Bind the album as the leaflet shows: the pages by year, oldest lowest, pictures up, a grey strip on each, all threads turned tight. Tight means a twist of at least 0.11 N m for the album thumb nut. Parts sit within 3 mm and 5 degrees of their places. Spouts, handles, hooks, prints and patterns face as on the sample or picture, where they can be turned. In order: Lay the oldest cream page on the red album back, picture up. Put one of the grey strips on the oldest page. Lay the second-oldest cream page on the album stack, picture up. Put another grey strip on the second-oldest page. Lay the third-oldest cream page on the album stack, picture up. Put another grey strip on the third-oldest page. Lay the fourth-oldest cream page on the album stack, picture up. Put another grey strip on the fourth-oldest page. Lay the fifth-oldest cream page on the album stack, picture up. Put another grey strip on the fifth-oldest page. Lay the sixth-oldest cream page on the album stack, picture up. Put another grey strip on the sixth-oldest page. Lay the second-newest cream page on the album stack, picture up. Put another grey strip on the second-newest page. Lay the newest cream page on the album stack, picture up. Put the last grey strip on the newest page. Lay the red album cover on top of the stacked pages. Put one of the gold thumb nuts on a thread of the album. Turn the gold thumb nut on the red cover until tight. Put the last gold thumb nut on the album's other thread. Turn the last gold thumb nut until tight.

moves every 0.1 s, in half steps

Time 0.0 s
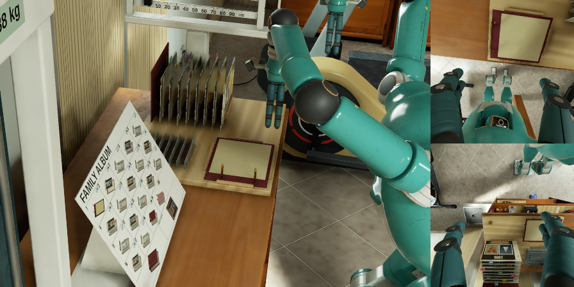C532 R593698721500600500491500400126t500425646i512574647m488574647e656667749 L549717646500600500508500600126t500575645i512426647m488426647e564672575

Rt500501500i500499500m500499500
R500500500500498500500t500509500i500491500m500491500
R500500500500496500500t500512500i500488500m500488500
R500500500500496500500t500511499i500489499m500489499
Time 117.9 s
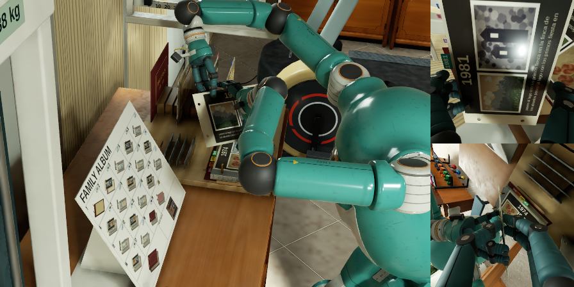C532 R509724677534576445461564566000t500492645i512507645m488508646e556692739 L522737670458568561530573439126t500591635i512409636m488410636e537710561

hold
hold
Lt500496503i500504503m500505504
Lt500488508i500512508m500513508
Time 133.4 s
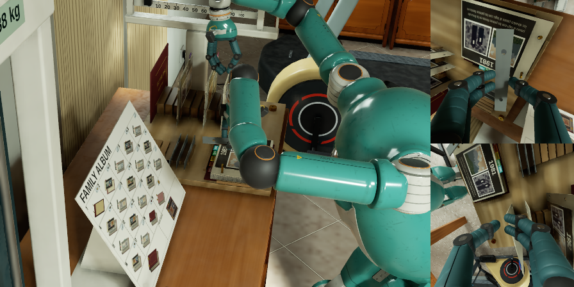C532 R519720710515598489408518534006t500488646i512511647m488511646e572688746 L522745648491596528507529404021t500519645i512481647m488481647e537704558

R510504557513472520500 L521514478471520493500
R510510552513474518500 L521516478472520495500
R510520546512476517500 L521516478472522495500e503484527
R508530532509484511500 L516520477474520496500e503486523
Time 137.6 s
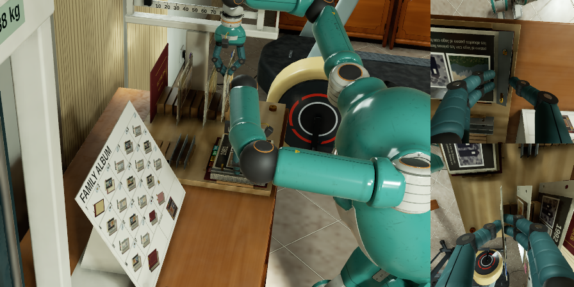C532 R521726721502600501401502515000t500493645i512508646m488508646e587686750 L529758640501600501486502401025t500521646i512480646m488480646e537705566

R497452455500504500500 L502450504505496502500t500515500i500485500m500485500
R495472419499508498500 L504446509510492502500t500522500i500477500m500477500
R492486398499510498500 L504456514516490502500t500525499i500473500m500473500
R491492392500510500500 L506468517520486504500t500527500i500472500m500472500
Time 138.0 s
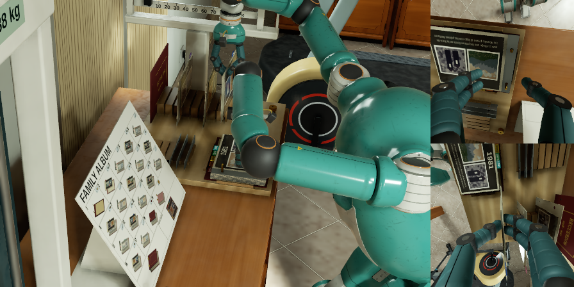C532 R520720707502600500402502520000t500493645i512508646m488508646e575687747 L529748642499600508491508401067t500542646i512458647m488458647e538701564

R492496390499512498500 L506474519521484504500t500527500i500474500m500474500e500490480
R492498394497514497500 L507476521521484504500t500526499i500476499m500476499
R489500411491520491500e435498461 L507476521521484504500t500524494i500473492m500473492
R487502436488524483500 L507478521521484504500t500522490i500476489m500476489
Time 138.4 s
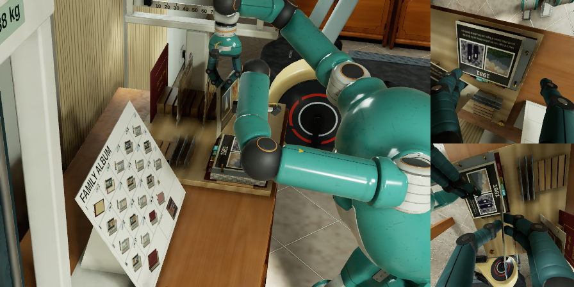C532 R517720683507600497406507533000t500493645i512508646m488508646e559688739 L531742648493596525504526403126t500579643i512421643m488421643e538700560

R486504464485528481500 L505478522521484504500t500516490
R487506486484528479500 L503480523522484505500t500510493
R488506499484526479500 L503482521520486506500t500506497
R488506499484526479500 L503484521520486504500t500501499m500499499
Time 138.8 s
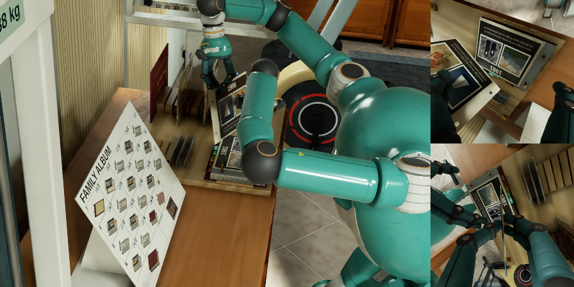C532 R515721679520596483417526549000t500493645i512508646m488508646e555689737 L531738653486591539513541410126t500593635i512410636m488410636e537700557

R488506499484528479500 L501484522521484504500
R488506499482528480500 L500486520521484504500
R488506499484526479500 L498488521521484504500
R488506499484526479500 L496490521521484504500
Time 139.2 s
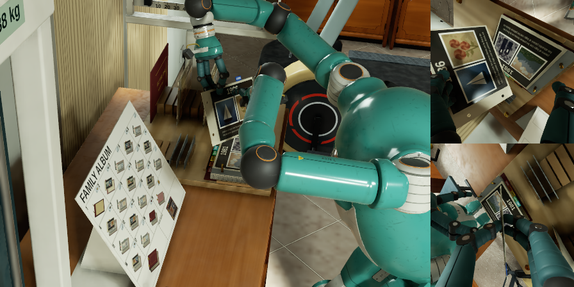C532 R512722678529589466434545561000t500493645i512508646m488508646e555691738 L531735658478583551522555420126t500591635i512410636m488410636e537702556

R488506499484526479500 L496492521522484505500
R490506498484526479500 L496494521520486506500
R490506498485524481500 L496494521520486506500
R493504499488520483500 L495494522521484504500
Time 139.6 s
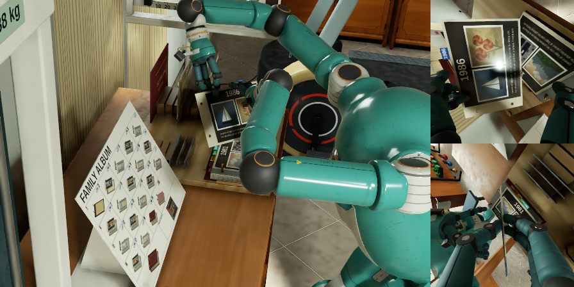C532 R510724677534580450454560565000t500493645i512508646m488508646e555693739 L530733663468573560528568432126t500591635i512410636m488410636e537705556

R496502500492514488500 L494494520521484504500
R497502499495510494500 L495496518518486505500
R497502499497506497500 L498496514512490503500
L498498510510494502500
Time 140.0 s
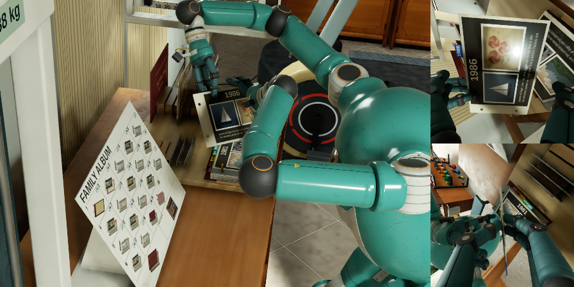C532 R510724677534577445461564566000t500493645i512508646m488508646e556694739 L529732666461566564532575443126t500591635i512410636m488410636e537709557

hold
hold
L500500500
hold
L500500500500498500500
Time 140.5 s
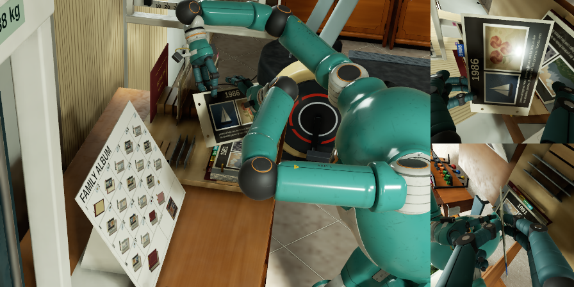C532 R510724677534577445461564566000t500493645i512508646m488508646e556694739 L528732667460564566532577445126t500591635i512410636m488410636e537710557

hold
L500500500500500500500
L499502503
L493510510498502501500
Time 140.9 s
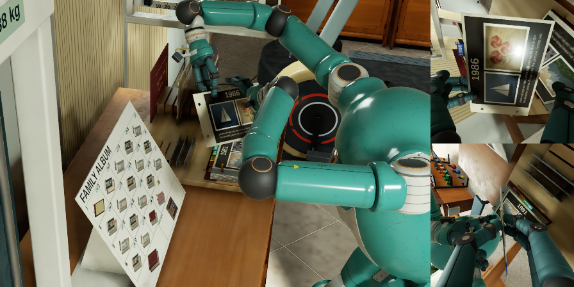C532 R510724677534577445461564566000t500493645i512508646m488508646e556694739 L528732667459564565532577445126t500591635i512410636m488410636e537710557

L489518516497502503500
L485522520495500504500
L484524523
L487520519
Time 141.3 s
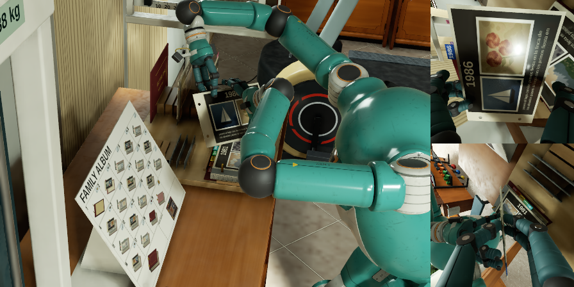C532 R510724677534577445461564566000t500493645i512508646m488508646e556694739 L525737671458565564530576443126t500591635i512410636m488410636e537712561

L490514513
L494506507
L499504503500502500500
Rm500482491 Le499492498
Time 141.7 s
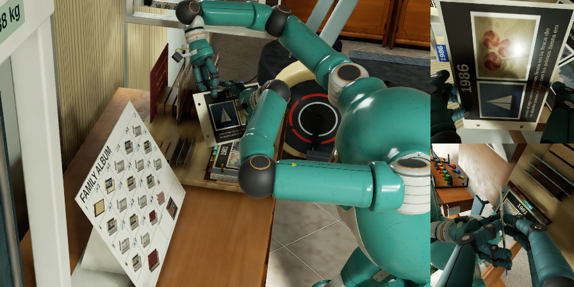C532 R510724677534577445461564566000t500493645i512508646m488508646e556694739 L524739673459565564530576443126t500591635i512410636m488410636e537713563

hold
L500498500
Lt500496503i500505504m500505504
Lt500488508i500513508m500513508
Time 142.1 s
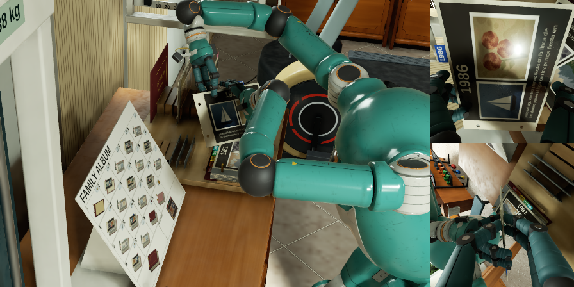C532 R510724677534577445461564566000t500493645i512508646m488508646e556694739 L524738673459565564530576442126t500590635i512410637m488410637e537712562

Lt500488508i500513508m500513508
Lt500499501i500503501m500502501
Lt500495502i500504502m500503502
Lt500489504i500509503m500508503
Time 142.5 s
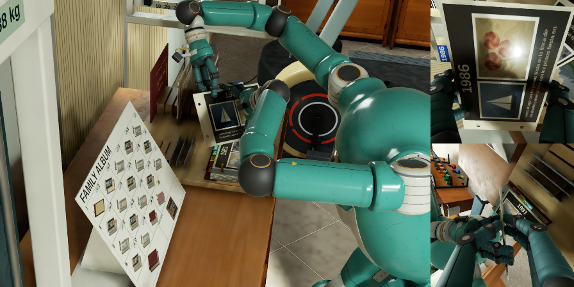C532 R510724677534577445461564566000t500493645i512507646m488508646e556694739 L524738673459565564530576442126t500585640i512417641m488417641e537712562

Lt500486506i500511505m500511505
Lt500486506i500513505m500512505
Li500512505
hold
Lt500486506
Rt500516492i500488495m500486494
Rt500505497i500496498m500495498
Rt500499500i500501500m500501500
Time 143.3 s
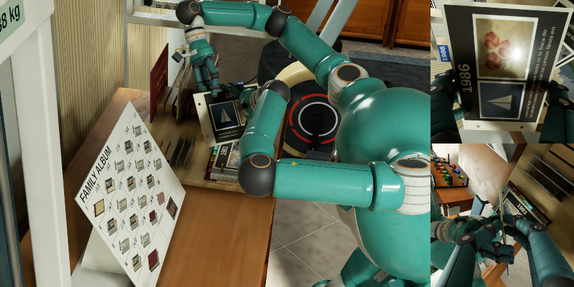C532 R510724677534577445461564566000t500492645i512508646m488509646e556694739 L524738673459565564530576443126t500583640i512419642m488418642e537712562

Rt500498500i500502500m500502500
Rt500497500i500503500m500503500
Rt500496500i500504500m500504500
hold
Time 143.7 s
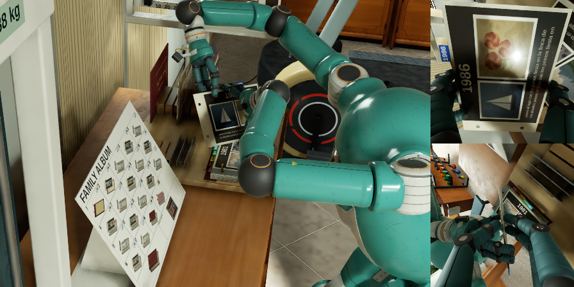C532 R510724677534577445461564566006t500488645i512511646m488512647e556694739 L524739673459565564530576442126t500583640i512419642m488418642e537712562

Rm500501500
R499498503t500496500i500504500m500502500
R494486511t500496500i500504500m500503500
R487472521
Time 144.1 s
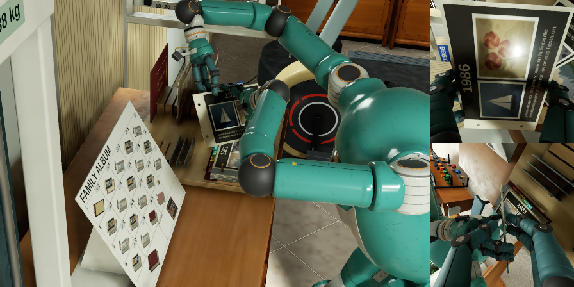C532 R509723678534577445461564566014t500484645i512515646m488515647e556694739 L524739673459565564530576442126t500583640i512419642m488418642e537712562

R480466529501496502500t500498500
R473468532504492505500e478490481 L500500500500498500500
R469494523508484512500e475492478 L502502499498494496500
R467526510512476517500t500504500i500496500m500495500 L505502498494490492500
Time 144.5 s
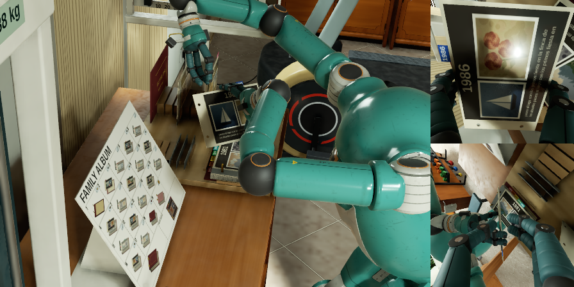C532 R505717684534578448457562565017t500482645i512516646m488517647e552692736 L524738673458565564531576443126t500583640i512419642m488418642e537711563

R469544505513474520500t500505500 L509504496492486486500
R469542505513474520500t500505500i500495500m500495500 L512502497490482483500
R469542505513472520500t500503499i500498499m500497499 L514506496488478479500
R471542504513472520500t500510496i500493497m500492497 L515506495488476477500
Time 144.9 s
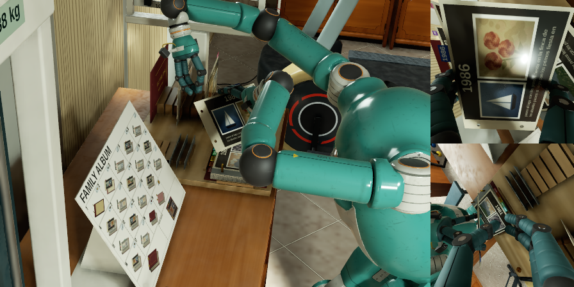C532 R497727686531588465433547558007t500487645i512512646m488511647e546694732 L526740672459575553548566443126t500583640i512419642m488418642e537709569

R471542504513474520500t500501500i500499500m500499500 L515506493487474475500
R471542504512474521500t500498501m500501501 L514506496487474475500
R475542502512474521500 L514508496488476477500
R480542500513476518500i500501501 L511508495488476477500
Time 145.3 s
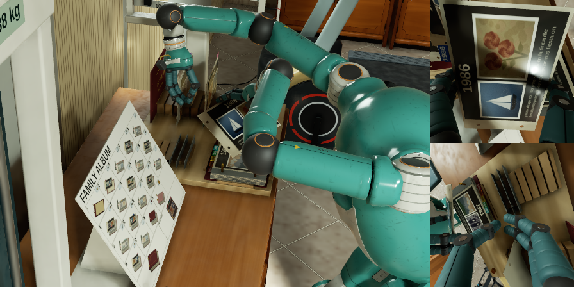C532 R491736687523595479417531546005t500489645i512510646m488510647e544697730 L530742670465586538570551449126t500583640i512419642m488418642e539706576

R486544498512478517500m500501500 L510510493485474476500
R490544498509480516500 L507514492486476478500
R492542497509480516500 L506516493488476477500
R496540495510482513500e502502505 L505518491488476477500
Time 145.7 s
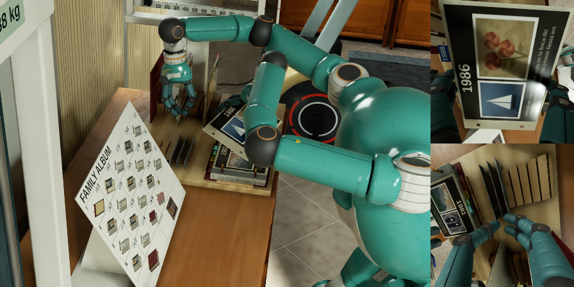C532 R488746687514598489407517534006t500488645i512511647m488511647e544699730 L532745668476594523586532460126t500583640i512419642m488418642e540706582

R498538495509482511500 L502518490486474478500
R500538496508482512500 L502520490485474476500
R500540496508484512500 L500522491488476477500
R500538496508486512500 L500524491488478477500
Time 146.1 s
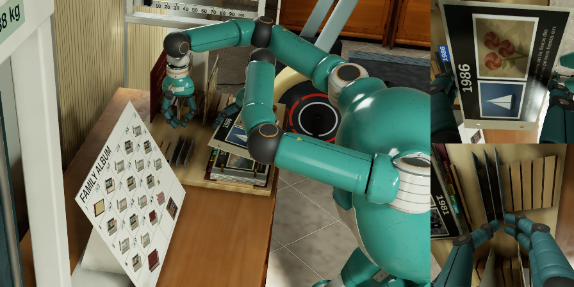C532 R488753686508600497403508523006t500488645i512511647m488511647e544700731 L532749666488599511595515473126t500583640i512419642m488418642e542707587

R500528496506488508500 L500526491489480481500t500485506m500509504
R501520497504492505500 L499530494492484486500
R499510498503496503500 L501530497495492494500
L502526499
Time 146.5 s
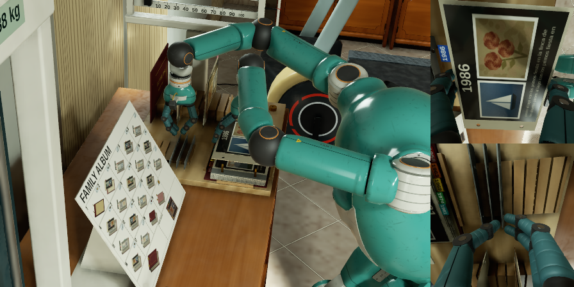C532 R488759686502600502401502515006t500488645i512511647m488511647e544702731 L533755664500600503599501486126t500583640i512419642m488418642e543711590

R500500500 L500514500
hold
R500500500
L500500500
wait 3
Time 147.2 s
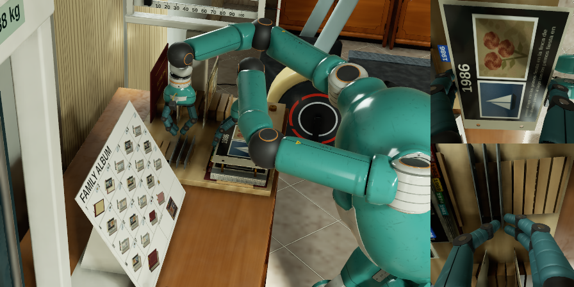C532 R488759686502600502401502515006t500488645i512511647m488511647e544702731 L533757664499600503599501485126t500583640i512419642m488418642e543712590

R500514500 L500504500
R500528500498500501500 L499510498499500498500
R499530498 L500512500
R499524498 L500510500
